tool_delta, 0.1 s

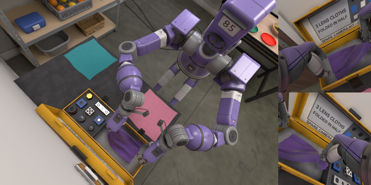R 42 752 140, -1 100 0, -65 -1 -76, 0, tips 15 39 125, 22 50 126, 5 48 125, -13 47 121. L 184 755 34, -12 99 10, 65 0 76, 47, tips 14 -16 124, 22 -77 126, 4 -78 126, -13 -77 121. Base. Camera 1663, 19 89 41, 98 -21 0

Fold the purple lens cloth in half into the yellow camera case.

R503498480501501500500t504534483i497480490m500490495r500500500 L498501490499510500499t501500500i499500499m500501499r500499500 B500500500
